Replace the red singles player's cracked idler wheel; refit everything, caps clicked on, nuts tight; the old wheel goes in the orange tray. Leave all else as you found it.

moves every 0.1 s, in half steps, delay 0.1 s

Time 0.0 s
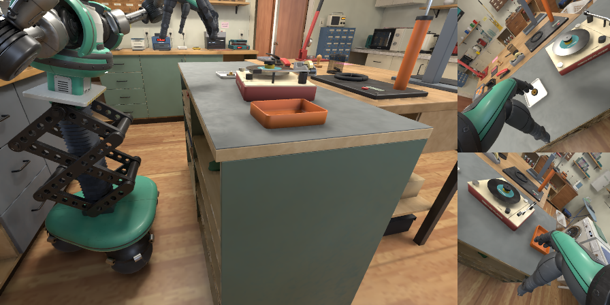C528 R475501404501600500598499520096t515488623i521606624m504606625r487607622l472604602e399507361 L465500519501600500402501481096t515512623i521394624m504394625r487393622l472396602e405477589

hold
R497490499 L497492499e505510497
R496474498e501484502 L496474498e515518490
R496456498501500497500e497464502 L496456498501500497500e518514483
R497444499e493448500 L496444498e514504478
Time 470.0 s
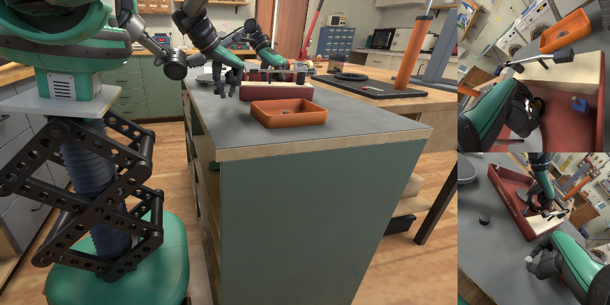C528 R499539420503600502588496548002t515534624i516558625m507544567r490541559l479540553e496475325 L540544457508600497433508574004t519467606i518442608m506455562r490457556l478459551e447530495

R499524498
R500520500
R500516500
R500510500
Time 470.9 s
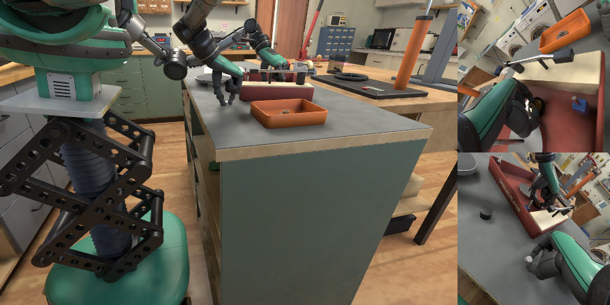C528 R499545420503600502588496548002t515534624i516557625m507544566r490541559l478540553e497478325 L540544457508600497433508574004t519467606i518442608m506455562r490457556l478459551e447530495

Ri501494498r499501500
Rt502507498i501492497m500500499r499501499l500501499
Rt502508498i501491497m500500498r500501498 Lt499494497
Rt502510498i501490497m500501497r500501498l500501498
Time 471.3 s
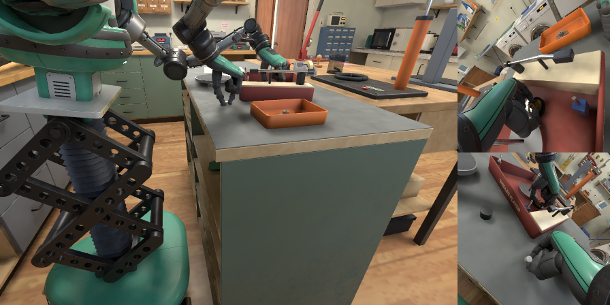C528 R499545420503600502588496548001t515534624i516557625m507544566r490542558l478541553e497478325 L540544457508600497433508574004t519467606i518442608m506455562r490457556l478459551e447530495

Rt501508498i501493498m500500499l500500499
R500502500t500503499i500498499m500500501r500500501l500500501
R500500500t500499500i500501500
Rt500498500i500501500
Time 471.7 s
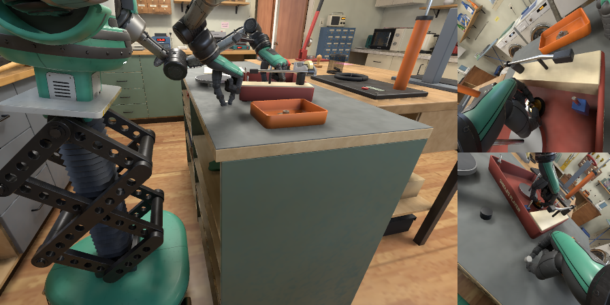C528 R499545420503600502588497548002t515534624i516558625m507545565r490542558l478541553e497478325 L540544457508600497433508574004t518467606i518442608m506455562r490457556l478459551e447530495

Rt500497500i500501500
Rt500497500i500502500
Rt500494500i499507500m500499502r500499501l500499501
Rt500493500i499507500m500499505r500499504l500500502
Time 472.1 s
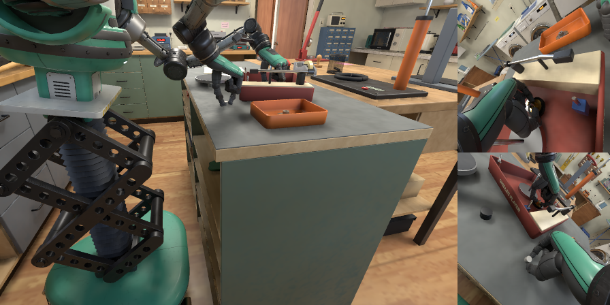C528 R499545420503600502588496548006t515531624i516559625m507545566r490542558l478541553e497478325 L540544457508600497433508574004t518467606i518442608m506455562r490457556l478459551e447530495

Rt500493500i499506500r500499505l501498503
Rt501495500m499500505r500499504l501498503
Rm499499503r500499503l500499502
Rm500500502r500500502l500500502
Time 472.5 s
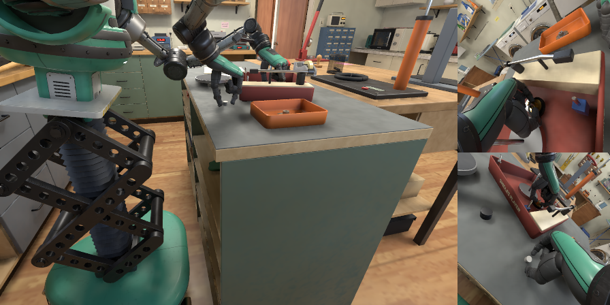C528 R499545420503600502588496548016t515524624i515566625m506544572r490540563l478539557e497478325 L540544457508600497433508574004t518467606i518442608m506455562r490457556l478459551e447530495

Rm500500502r500500502
Rl501500502
R499498503t500500501
R498498504
R496498505t500502500
R496500505t500503500
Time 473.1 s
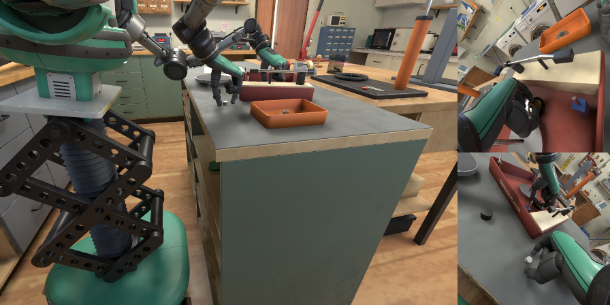C528 R499545420503600502588496548017t515523625i515567625m506543574r490540566l479539559e497478326 L540544457508600497433508574004t518467606i518442608m506455562r490457556l478459551e447530495

R498500504
hold
hold
R500500500
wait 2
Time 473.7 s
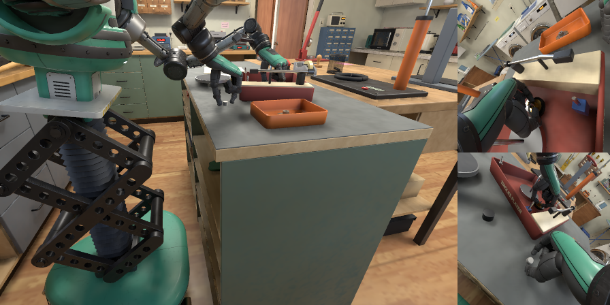C528 R498545421503600502588496548014t515526625i515567625m506543574r490540566l479539559e498478327 L540544457508600497433508574004t518467606i518442608m506455562r490457556l478459551e447530495

Rt500506500i501495500
R498502501
Rt499506500i500495500e502492506
Rt500506500i500495500
Rt500506499i500495500
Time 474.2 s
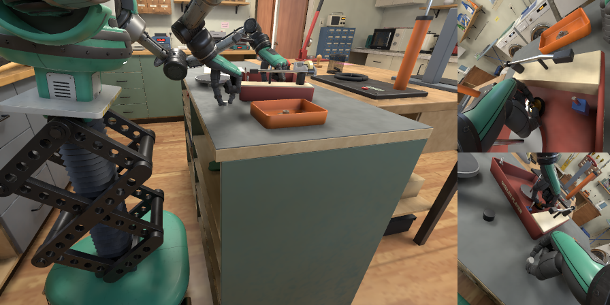C528 R498545421503600502588496548006t515531625i516562626m506543574r490540566l479539559e498477327 L540544457508600497433508574004t518467606i518442608m506455562r490457556l478459551e447530495

Rt500507499i500494500
Rt501505499i501496499
Rt501509497i502491497m500500498r500501498l500500499
Rt501514495i502487495m500500497r500500497l500500497
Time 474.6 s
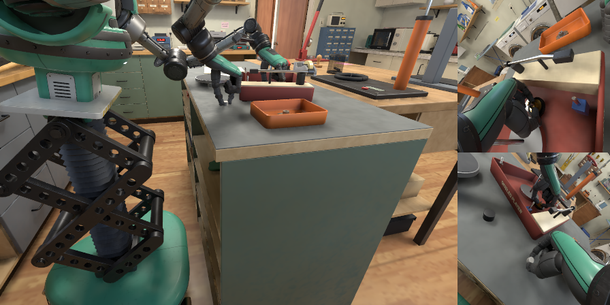C528 R498545421503600502588496548003t515533625i516559626m506543574r490540566l479539559e498477327 L540544457508600497433508574004t518467606i518442608m506455562r490457556l478459551e447530495

Rt502515495m500500497r500500497l501500497
Rt502515495i502487495m500500497r500500497
Rm500500497r500500497l501501498
Rm500500497r500500497l500500498
Rm500500497r500500497l500500498
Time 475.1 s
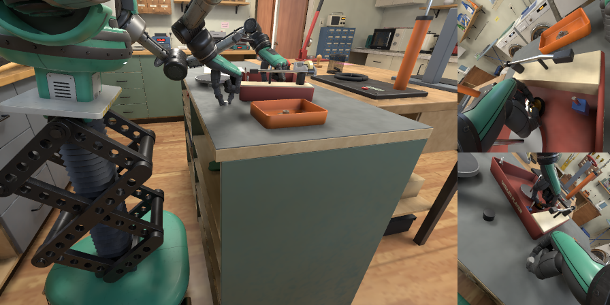C528 R498545421503600502588497548002t515534624i516558625m506544569r490540561l479540555e498477327 L540544457508600497433508574004t518467606i518442608m506455562r490457556l478459551e447530495

Rm500500497r500500497l500500498
hold
Rm500500497r500501498l500501498
hold
hold
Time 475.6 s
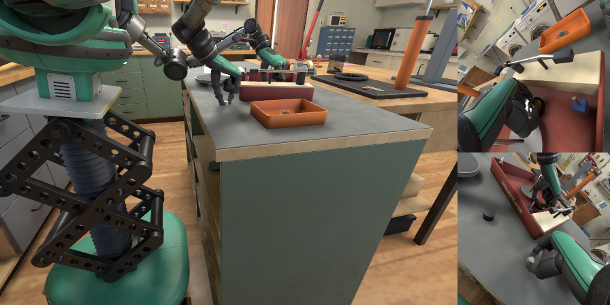C528 R498545421503600502588496548002t515534624i516559625m506544565r490541557l479540552e498477328 L540544457508600497433508574004t518467606i518442608m506455562r490457556l478459551e447530495

R500498500m500501498r499501499l500501499
R500494500
R500488500
R501486502r500502499
R501484502
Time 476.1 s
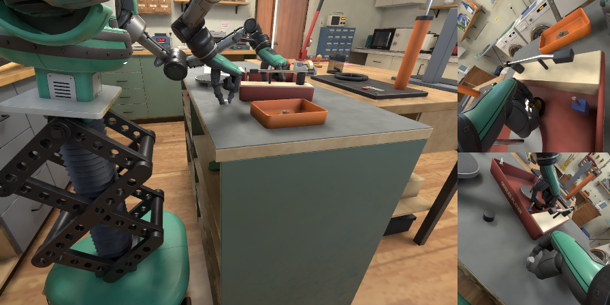C528 R498544421503600502588497548002t515535624i516559625m506545563r490542556l478542551e498476327 L540544457508600497433508574004t518467606i518442608m506455562r490457556l478459551e447530495

R502482499
R502480499
R500482500
hold
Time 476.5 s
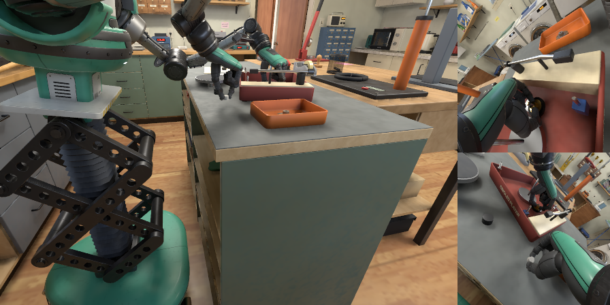C528 R498540421503600502588496548002t515535624i516559625m506545563r490543556l478542551e497475327 L540544457508600497433508574004t518467606i518442608m506455562r490457556l478459551e447530495

R500496500
hold
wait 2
R501490502 L500500500t499497499i501505498
R501478502 L500498500t500501500i500501500
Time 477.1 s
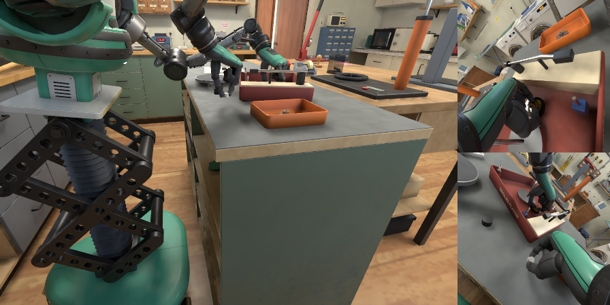C528 R498539421503600502588496548002t515535624i516559625m506545563r490543556l478542551e497474326 L540544457508600497433508574004t518467606i518442608m506455562r490457556l478459551e447530495

R503464501 Li500499500
R504456502 Lt500502500i500498500
R509448506501498502500 Lt500502500i500498500
R516444509501496502500e491468494 L500498500t500503500i500497499
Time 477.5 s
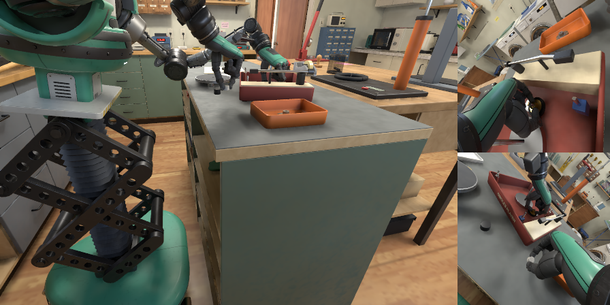C528 R499532422503600502588496548002t515535624i516559625m506545563r490543556l478542551e496472326 L540543457508600497433508574006t518468606i518440608m506455562r490457556l478459551e447530495

R522444511501494502500e492474498 L500494500t499506500i499493499m500501504r500502503l500501503
R528448517499494503500e497482499 L500490500t499504500m500502507r500503504
R538460520501494504500e499486506 L500482500t499502500m500501508r500502507l501502506
R543472524502492503500 L500476500m500500507l501501503
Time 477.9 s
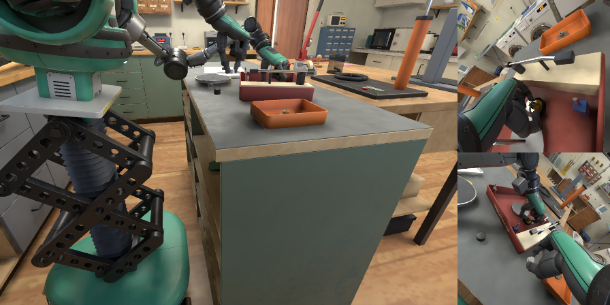C528 R504520425501600502586498551002t515535624i516559625m506545563r490543556l478542551e495466325 L540542457508600497433508574014t518474606i517433607m506457567r490459559l478460553e448530495

R546482529501490502500 L500470500m500500505r500501503
R547492531499490503500 L500470500r500500502l500500502
R550496534501492504500 L498468501r500500502
R549500537502492503500 L499466506r500500502
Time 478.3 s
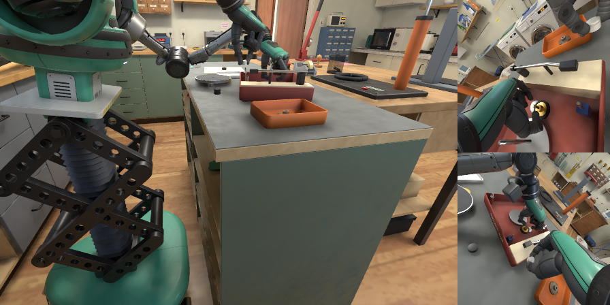C528 R512517430499600502583500556002t515535624i516559625m506545563r490543556l478542551e496466328 L540537457508600497433508573014t517474606i517432607m506457573r490460563l478461556e449528495

R551500540502492503500 L500452522m500500501r500500502l501500502
R553500546501490502500 L497440546501500502500
R554500555501490502500e514504556 L493444589501500504500
R556504564501492502500e513504566 L488456624502500506500
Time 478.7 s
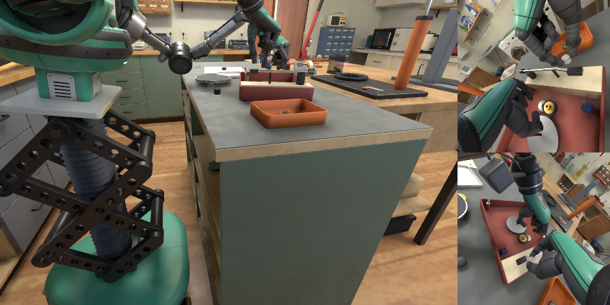C528 R523517438495600502579502562002t515535624i516559625m506545563r490543556l478542551e499468336 L540528461508600497433508574014t517474606i517432607m506457574r490460566l479461559e452524497

R556514571501492504500e512514571 L480468627502500506500
R552526569499492503500e510520575 L473474610502500506500
R541534552501494502500 L468476592
R527538532 L466476579503500505500
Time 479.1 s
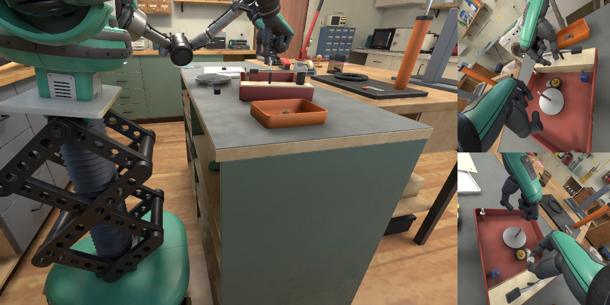C528 R535520454492600501574505567002t515535624i516559625m506545563r490543556l478542551e502472353 L535520488504600498432504574014t517474606i517432607m506457574r490460566l479461559e449516508

R514536517 L468478563503500505500
R506530508 L473482550502500506500
R501522502 L480488535
R500514500 L487492521
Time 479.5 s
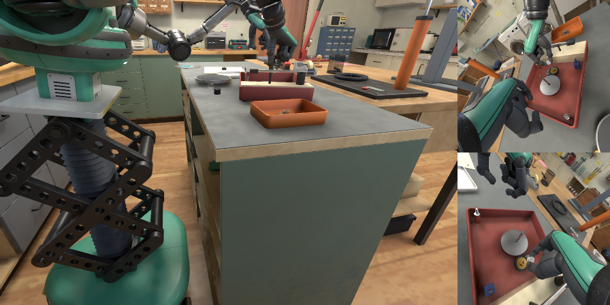C528 R538527457492600502574505568002t515535624i516559625m506545563r490543556l478542551e502475356 L529516500501600499432501574014t517474606i517432607m506457574r490460566l479461559e447513511

hold
L498500501
L500500500
R500500500500498500500
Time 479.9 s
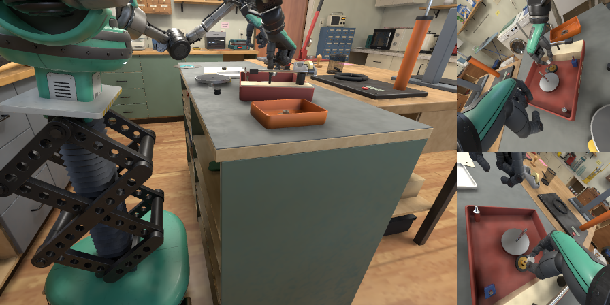C528 R538529457492600502574505567002t515535624i516559625m506545563r490543556l478542551e502476356 L528515503500600500432500574014t517474606i517432607m506457574r490460566l479461559e446512513

hold
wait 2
Lt504498501i500497502m500500501
Lt525485503i499479509m499501515r500501505l500500501
Lt543467495i502452506m497471545r499493532l500501513
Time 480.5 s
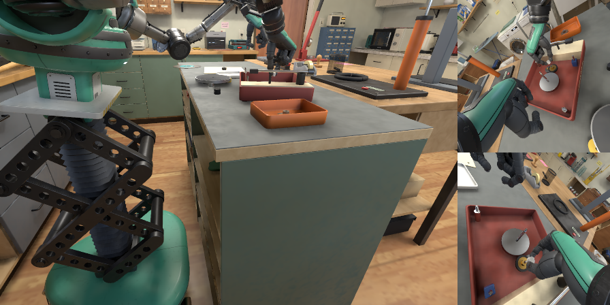C528 R538529458492600502573505568002t515535624i516559625m506545563r490543556l478542551e502476356 L528515503500600500432500574014t518474607i517432608m506457575r490460566l479461559e446512513

Lt543450482i504435490m497418543r494453553l492480540
Rt502513496i502486495 Lt522444469i508449482m499398513r494408533l481438538
Lt496451469i508478488m501425485r494409501l480419509
Lt487471481i506493493l488442489
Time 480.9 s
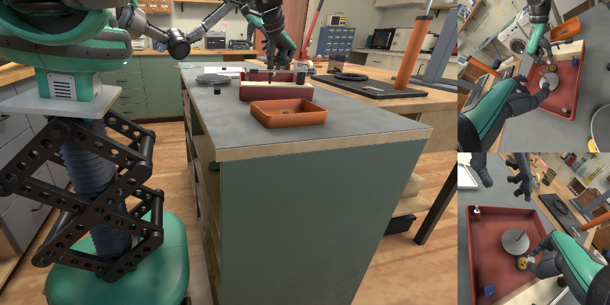C528 R538529458492600502573505568002t515534624i516559625m506545563r490543556l478542551e502476356 L528515503500600500432500574036t569425593i521365605m503383625r486414621l472440601e446512513

Lt491490494i502501501m500494495l497479488
Lt497507507i494521516m499521513r500504503l500498499
Lt495521513i491554528m499568515r502545517l502517510
Lt485535513i492580521m501595482r505587497l511559508
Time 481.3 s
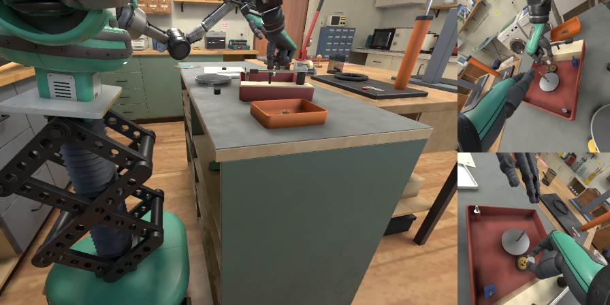C528 R538529458492600502573505568002t515534624i516559625m506545563r490543556l478542551e502476356 L528515503500600500432500574017t558401579i522372612m504367618r483366608l459384592e446512513

Lt472543503i498569507m503575454r507585460l517574479
Lt472538494i501542496m502534454r505549447l514555461
Lt479525494i501515496
Lt491511496i500504499l503502486
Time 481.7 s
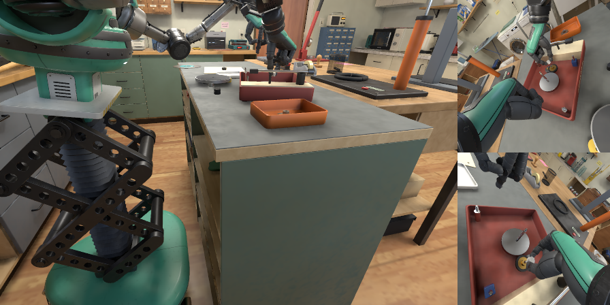C528 R538529458492600502573505568002t515534624i516559625m506545563r490543556l478542551e502476356 L528515503500600500432500574000t532444585i517448626m506456581r490459578l475460577e446512513

Lt496503498i500501500r500500497l501500494
R500504500 Lt498502498i500503499l500499496
R500516500 Li500501500l500499497
R500524500
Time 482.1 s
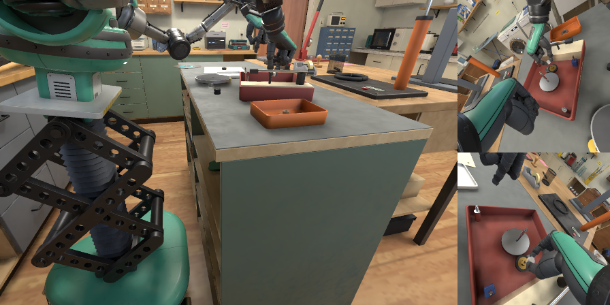C528 R538529458492600502573505568002t515534624i516559625m506545563r490543556l478542551e502476356 L528515503500600500432500574000t522455581i517453624m506457575r490460567l478462561e446512513

R500522500
R500514500
R498510501
R497508499
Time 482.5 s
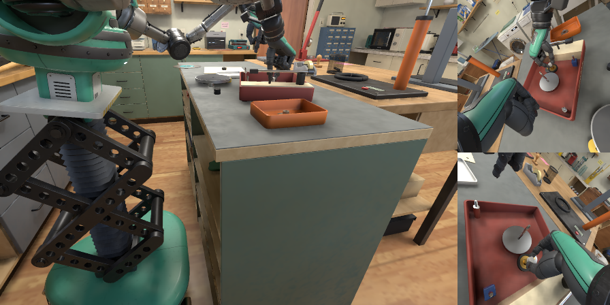C528 R538534458492600502573505568002t515534624i516559625m506545563r490543556l478542551e503478357 L528515503500600500432500574000t521456580i517452624m506457575r490460567l477461560e446512513

R499508498
hold
R500502500
hold
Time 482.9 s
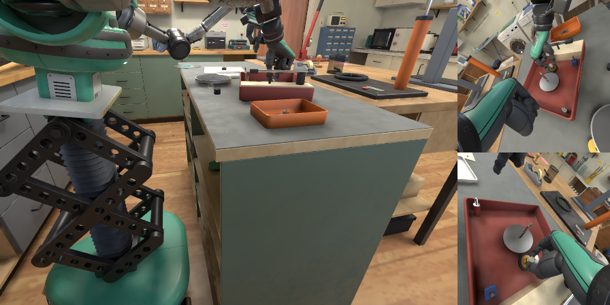C528 R538535458492600502573505568002t516534624i516559625m506545563r490543556l478542551e503479356 L528515503500600500432500574000t521456580i517452624m506457575r490460567l477461560e446512513

hold
hold
hold
R500502500
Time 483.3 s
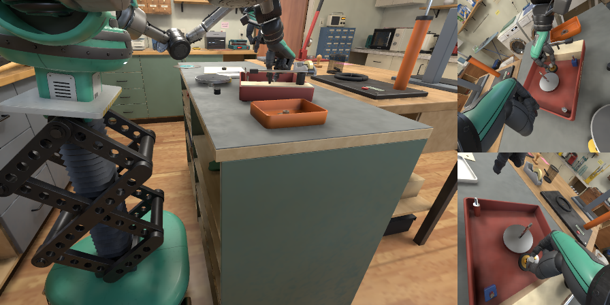C528 R538535458492600502573505568002t516534624i516558625m506545563r490543556l478542551e503479357 L528515503500600500432500574000t521456580i517452624m506457575r490460567l477461560e446512513

R500504500
Re499494498
Rt500513496
hold
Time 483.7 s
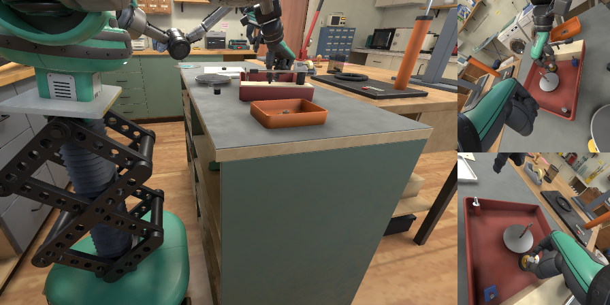C528 R538536458492600502573505568002t516534624i516558625m506545563r490543556l478542551e503479357 L528515503500600500432500574000t521456580i517452624m506457575r490460567l477461560e446512513

hold
Rt500507499i501493498
Rt501500500i500500501
R500498500t501499500i500501500
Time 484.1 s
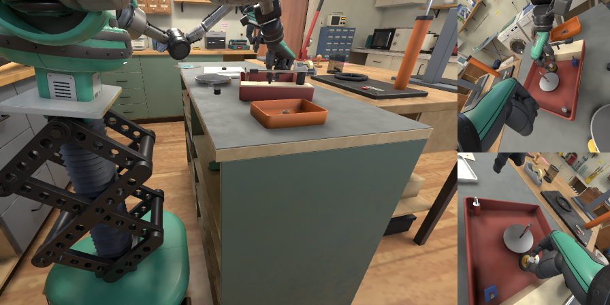C528 R538536458492600502573505568003t515534625i516559625m506545563r490543556l478542551e503478357 L528515503500600500432500574000t521456580i517452624m506457575r490460567l477461560e446512513

Rt501499499i500502499
Rt500498499i500502499
Rt500498500i500503500
Rt499494500i499506500m500499504r500498504l500499503
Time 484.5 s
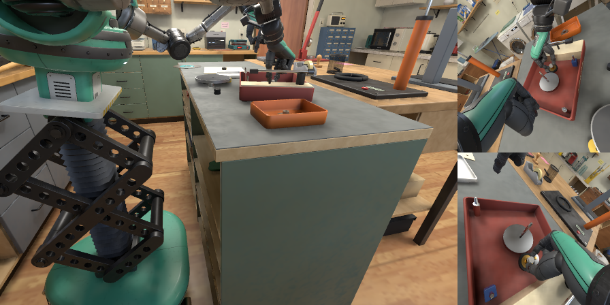C528 R538536458492600502573505568006t516532624i516561625m506545563r490543556l478542551e503478357 L528515503500600500432500574000t521456580i517452624m506457575r490460567l477461560e446512513

hold
Rm500499508r500498507l501498506
Rt500499500
R499500498r500500504l500500503
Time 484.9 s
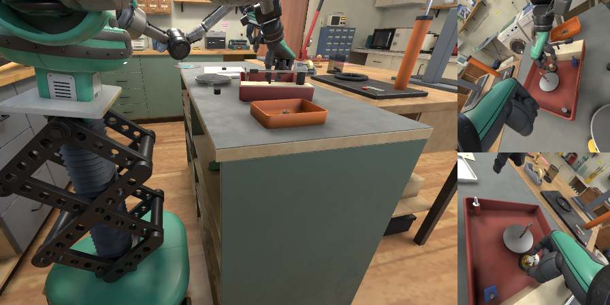C528 R538536458492600502573505568014t515526624i515567625m507543569r490541562l479540556e503478357 L528515503500600500432500574000t521456580i517452624m506457575r490460567l477461560e446512513

Rm500500502r500500502l500500502
Rm500500502r500500502l500500502
Rm500500502
R500496500m500500502r500500501
R500492500
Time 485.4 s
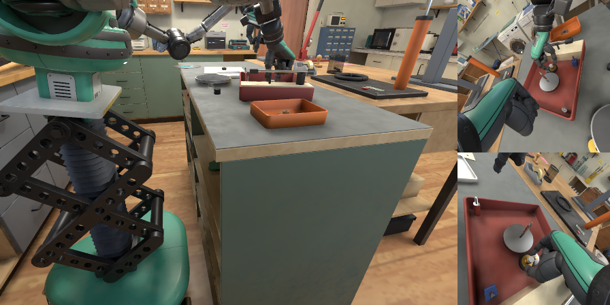C528 R538536458492600502573505568014t515526624i515567625m507543573r490541565l478539559e503478357 L528515503500600500432500574000t521456580i517452624m506457575r490460567l477461560e446512513

R500486500
R500482500
R500478500
R500474500
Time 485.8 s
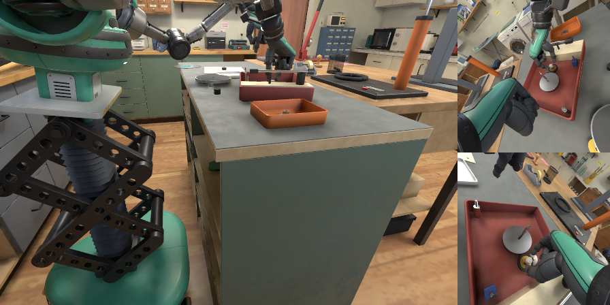C528 R538533458492600502573505568014t515526624i515567625m507543574r490541566l478539559e503477357 L528515503500600500432500574000t521456580i517452624m506457575r490460567l477461560e446512513

R501464497 L502500492
R502452489 L505500475
R507446471499500498500 L509502453499500498500
R513448448e496472455 L515504434498500497500
